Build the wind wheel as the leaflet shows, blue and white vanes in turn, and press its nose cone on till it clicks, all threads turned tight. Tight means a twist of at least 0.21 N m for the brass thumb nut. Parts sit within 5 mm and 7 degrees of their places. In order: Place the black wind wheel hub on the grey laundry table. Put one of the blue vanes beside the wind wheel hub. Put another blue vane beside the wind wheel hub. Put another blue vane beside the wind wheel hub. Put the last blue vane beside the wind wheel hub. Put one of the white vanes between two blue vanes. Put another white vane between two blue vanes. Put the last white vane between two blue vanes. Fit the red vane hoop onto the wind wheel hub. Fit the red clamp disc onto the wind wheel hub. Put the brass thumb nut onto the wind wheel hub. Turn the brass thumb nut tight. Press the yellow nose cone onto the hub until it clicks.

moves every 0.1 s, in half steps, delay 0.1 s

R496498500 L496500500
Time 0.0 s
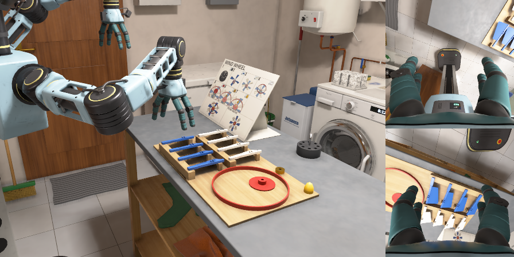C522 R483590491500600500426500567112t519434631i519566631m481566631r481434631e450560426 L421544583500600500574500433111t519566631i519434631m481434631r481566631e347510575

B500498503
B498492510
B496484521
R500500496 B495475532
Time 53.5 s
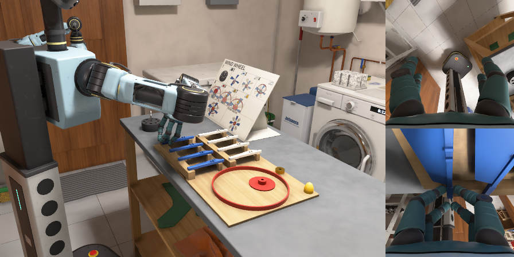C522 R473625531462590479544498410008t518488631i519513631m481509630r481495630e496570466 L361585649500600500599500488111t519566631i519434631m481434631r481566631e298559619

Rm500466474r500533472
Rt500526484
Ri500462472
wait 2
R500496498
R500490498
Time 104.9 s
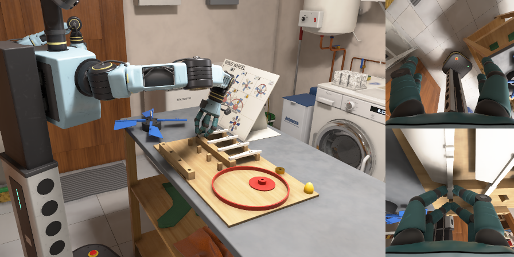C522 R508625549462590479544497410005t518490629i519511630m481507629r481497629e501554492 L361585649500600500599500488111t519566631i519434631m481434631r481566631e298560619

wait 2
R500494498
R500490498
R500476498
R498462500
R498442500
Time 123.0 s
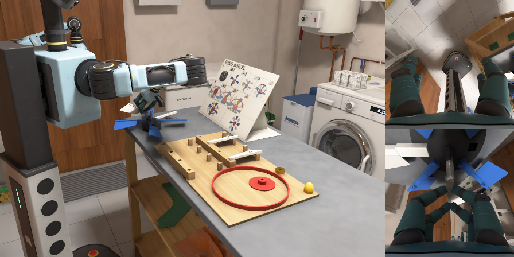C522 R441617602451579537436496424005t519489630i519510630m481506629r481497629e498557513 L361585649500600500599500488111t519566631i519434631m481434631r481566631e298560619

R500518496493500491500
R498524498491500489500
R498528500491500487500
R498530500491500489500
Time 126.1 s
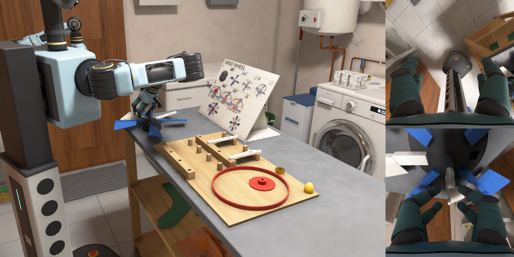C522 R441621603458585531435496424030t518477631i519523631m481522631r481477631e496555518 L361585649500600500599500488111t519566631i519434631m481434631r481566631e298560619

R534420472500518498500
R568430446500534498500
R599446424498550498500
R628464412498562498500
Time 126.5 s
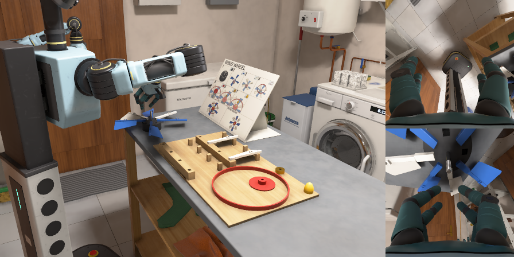C522 R447610598463586536427497432030t518477631i519523631m481522631r481477631e497548512 L361585649500600500599500488111t519566631i519434631m481434631r481566631e298559619

R648478412498568498500
R660488416498570498500
R668496421496570498500e496512373
R666498417496568496500e488516383
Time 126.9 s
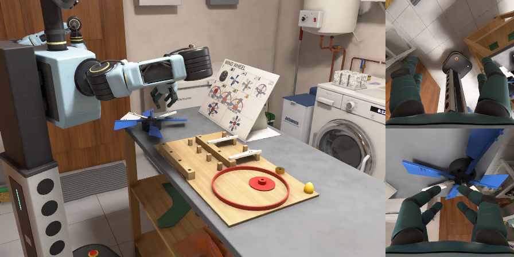C522 R470606586478586546408497461030t518477631i519523631m481522631r481477631e500546490 L361585649500600500599500488111t519566631i519434631m481434631r481566631e298560619

R664500409496566496500e481522391
R659500398496564496500e475530390
R652500388494564498500
R645502375494564498500
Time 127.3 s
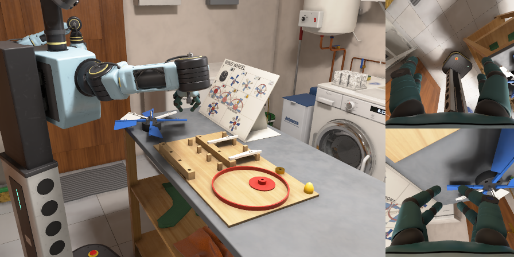C522 R496606572496587549400498495030t518477631i519523631m481523631r481477631e498549471 L361585649500600500599500488111t519566631i519434631m481434631r481566631e298560619

R635502367494566498500
R626502358494566498500
R616500351494568498500
R607502343494570498500
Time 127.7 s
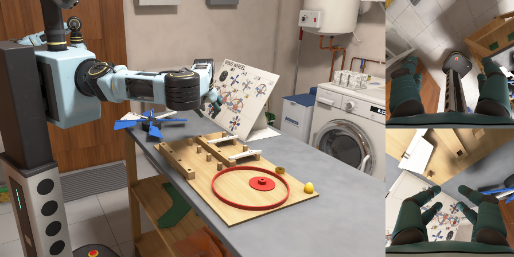C522 R517606552513588546404499529030t518477631i519523631m481523631r481477631e491557455 L361585649500600500599500488111t519566631i519434631m481434631r481566631e298560619

R597502336494574498500e435556428
R583502329494578500500e432558435
R572500326494582500500e430556441
R555506335494580500500e433550451
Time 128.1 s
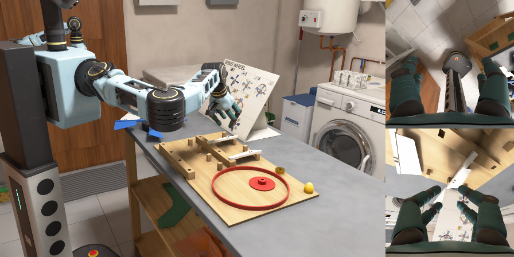C522 R532606527529589536422500563030t518477631i519523631m481523631r481477631e481565442 L361584649500600500599500488111t519566631i519434631m481434631r481566631e298559619

R540514350492574499500
R526530385494558500500
R515546423494540502500
R507550456
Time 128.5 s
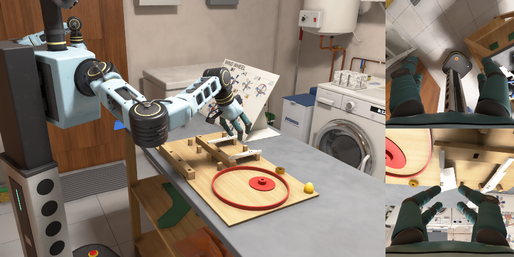C522 R539608506539589521449501586030t518477631i519523631m481523631r481477631e471572435 L361584649500600500599500488111t519566631i519434631m481434631r481566631e298559619

R501546478
R499530492
R498516496
R498506498
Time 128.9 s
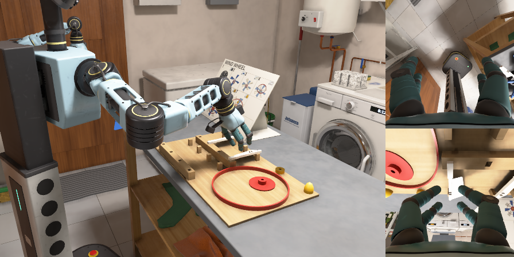C522 R539615502540590517455503589030t518477631i519523631m481523631r481477631e469573434 L361585649500600500599500488111t519566631i519434631m481434631r481566631e298559619

hold
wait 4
R496500500
hold
hold
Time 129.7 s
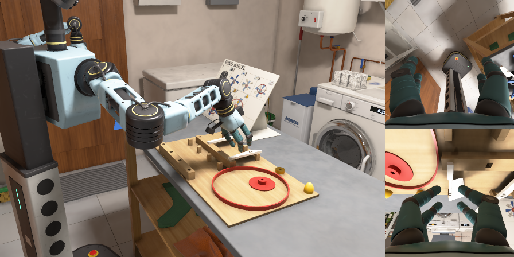C522 R539616502540590517455503589030t518477631i519523631m481523631r481477631e469573434 L361584649500600500599500488111t519566631i519434631m481434631r481566631e298559619

R498498500
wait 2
R498504498t500505500i500495500m500494500r500504500
R498512498502500498500
R498524498t500505500i500495500r500505500
R500534500t500505500i500495500m500494500r500504500e496510500
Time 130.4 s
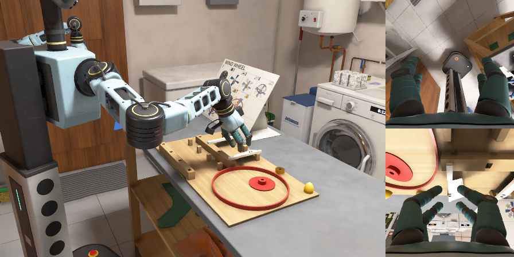C522 R539616502540590517455503589024t518480631i519520631m481519631r481479631e469573433 L361585649500600500599500488111t519566631i519434631m481434631r481566631e298559619

R500538500t500505500i500495500m500494500r500504500e498506500
R498538500t500505500i500495500m500494500r500504500e498506500
R498528498t500505500i500495500m500494500r500504500
R498520498t500505500i500495500m500494500r500504500
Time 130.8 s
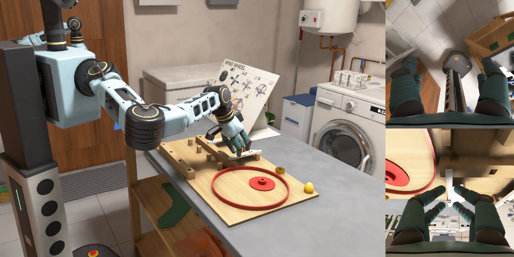C522 R539622502540590518455502589013t518486631i519515631m481513631r481484631e468573433 L361584649500600500599500488111t519566631i519434631m481434631r481566631e298559619

Rt501500500i500495500m500494500r500504500
Ri500500499m500494500r500504501
Rt500500499i500500499r500504500
Rt500513495i500484493m500486492r500514494
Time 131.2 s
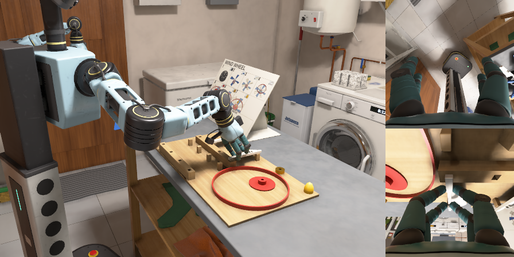C522 R539624502541590518455502589010t519486632i519512632m481506631r481488631e468574433 L361584649500600500599500488111t519566631i519434631m481434631r481566631e298559619

Rt500523489i500469483m500473481r500527483
Rt500529483i500460471m500465469r500536472
Rm500466471
hold
Rm500467472
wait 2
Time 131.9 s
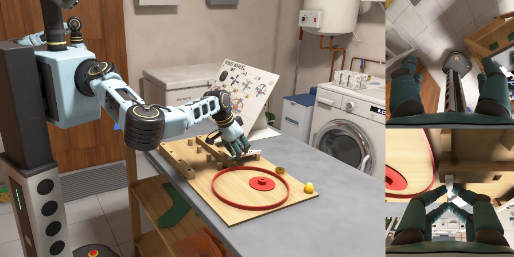C522 R539625502540590518455502589005t519489630i519511631m481502629r481492630e468574433 L361584649500600500599500488111t519566631i519434631m481434631r481566631e298559619

R498494500
R498490500
R498480500
R498468500
R498450500
R498436498
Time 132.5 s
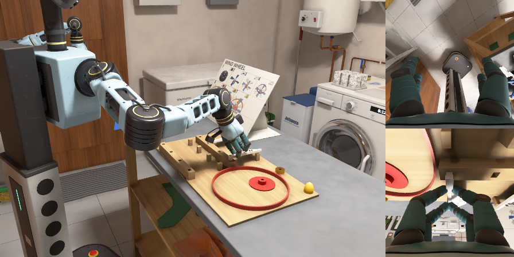C522 R539622502541590518455502589005t519489630i519511631m481502629r481492630e468573433 L361584649500600500599500488111t519566631i519434631m481434631r481566631e298559619

R498426498
R498424498e508500505
R498436500
R498452500
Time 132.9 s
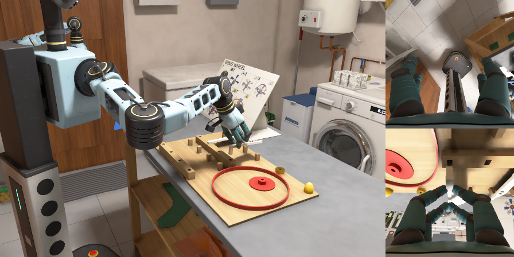C522 R539612502541590518455502589005t519490630i519511631m481502629r481492630e469573434 L361584649500600500599500488111t519566631i519434631m481434631r481566631e298559619

R498470500
hold
hold
R498496498
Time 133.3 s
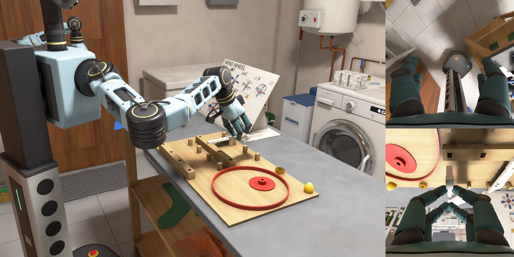C522 R539606502540590518455502589005t519490630i519511631m481502629r481492630e470573434 L361585649500600500599500488111t519566631i519434631m481434631r481566631e298559619

hold
hold
B499496503
B497485512
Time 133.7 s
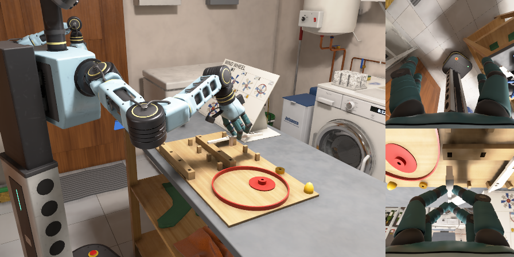C522 R539606502540590518455502589005t519490630i519511631m481502629r481492630e470573434 L361585649500600500599500488111t519566631i519434631m481434631r481566631e298559619

B495469523
Ri501461470 B493456533
B492449538
B492449539
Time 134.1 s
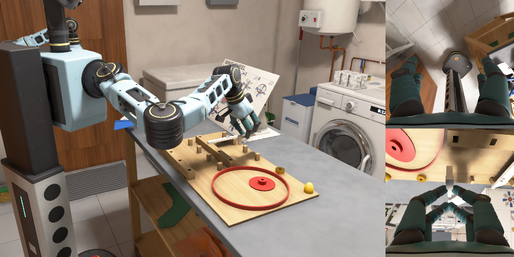C522 R548606504539590521449502586005t519490630i519511631m481502629r481492630e482573431 L360585637500600500600500495111t519566631i519434631m481434631r481566631e299559606

B494456534
B495468525
B497484512
hold
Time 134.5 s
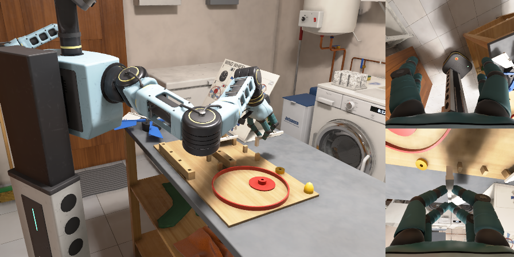C522 R561607505537590524441502581005t519490630i519511631m481502629r481492630e502573427 L362584621499600500600501504111t519566631i519434631m481434631r481566631e303559583

hold
hold
hold
hold
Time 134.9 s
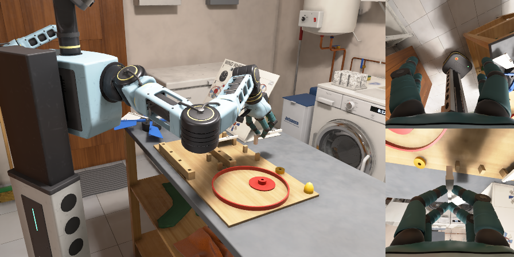C522 R560606506537590524441503581005t519490630i519511631m481502629r481492630e503573427 L360585622500600500600500504111t519566631i519434631m481434631r481566631e303559582

hold
hold
Ri501460470
hold
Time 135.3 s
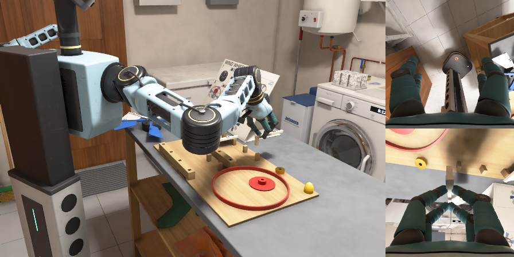C522 R560606505537590524441502581005t519490630i519511631m481502629r481492630e503573427 L361584621500600500600500504111t519566631i519434631m481434631r481566631e303559582

hold
Ri501460470
Ri501460470
Ri501460470
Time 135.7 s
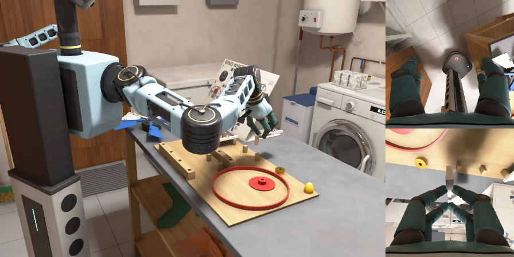C522 R560606506537590524441502581005t519489630i519511631m481502629r481492630e503573427 L361584621500600500600500504111t519566631i519434631m481434631r481566631e303559582

R498498500i501460470
R491496509500488500500i501460470
R480494525502470498500i501460470
R460492553504438498500i501460470
R438488582506406496500i501460470e513494511
R413488602508382497500i501460470e523492522
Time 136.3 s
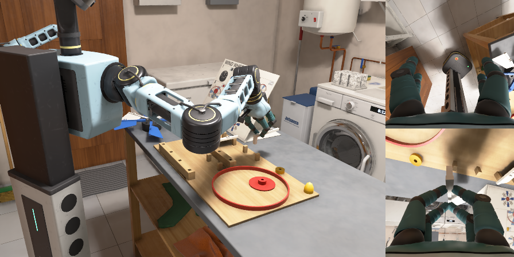C522 R558605509534589529432502573005t519489630i519511631m481502629r481492630e503572427 L361584621500600500600500504111t519566631i519434631m481434631r481566631e303559582

R392488613510370497500t499526485i501460470e532486530
R372492614510366499500i502460470e541476541
R356494611510368501500i502460470e549464549
R345496602510372503500i502460470
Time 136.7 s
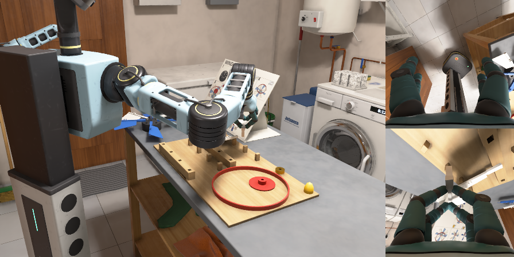C522 R543604526510588547402502517005t518489630i519511631m481502629r481492630e508570431 L361585622500600500600500504111t519566631i519434631m481434631r481566631e303559582

R337496595510378505500i502460470
R330496587510382507500i501460470
R326498579508384507500i501460470
R323498572507384509500i501460470e552420630
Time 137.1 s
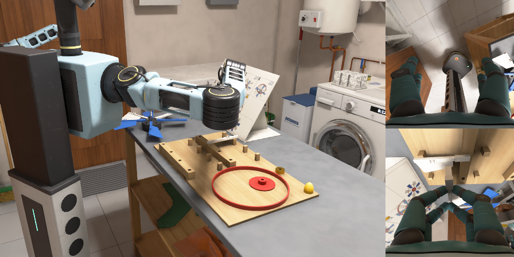C522 R518604542477586546412501453005t518489630i519511631m481502629r481492630e516562442 L361584622500600500600500504111t519566631i519434631m481434631r481566631e303559582

R319500568505382508500i501460470
R321498570503380510500i501460470
R325498577503378510500i501460470
R326498589501374510500i501460470
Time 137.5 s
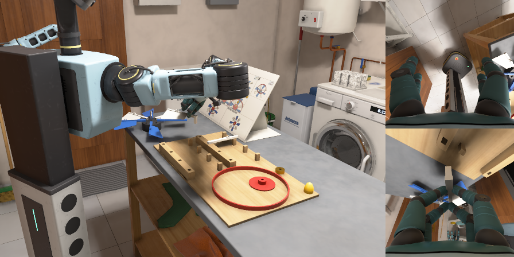C522 R491604553451584524456500410005t518489630i519511631m481502629r481492630e524550464 L361584622500600500600500504111t519566631i519434631m481434631r481566631e303559582

R327496597501370512500i501460470e446480763
R327496603499368512500e404502770
R329498603499370512500e361518759
R346508590497386510500
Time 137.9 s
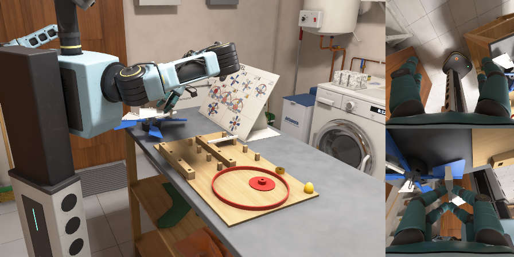C522 R466604567444582486522499403005t518489630i519511631m481502629r481492630e519544503 L361585622500600500600500504111t519566631i519434631m481434631r481566631e303559582

R371520572497406510500
R411536544500436506500
R449548521
R478546507502484502500
